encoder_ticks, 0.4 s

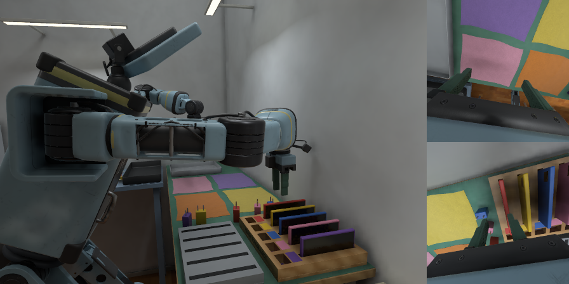R joints 112 17 -85 70 -96 91 -127, 599 -88 913, 1 0 -100, 1 -100 0, 42. L joints 5 115 20 125 107 -74 42, 387 373 983, 0 0 -100, 0 -100 0, 110. Torso joints 407. Base. Camera 242 -774 1176, 20 97 -13, 98 -20 -3
3320,2236,1082,2849,957,3088,601,42,2104,3359,2274,3470,3271,1207,2521,110,407,0,0,2048

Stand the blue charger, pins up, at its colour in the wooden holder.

3310,2161,1074,2801,950,3079,640,48,2104,3359,2274,3470,3271,1207,2521,110,407,0,0,2048
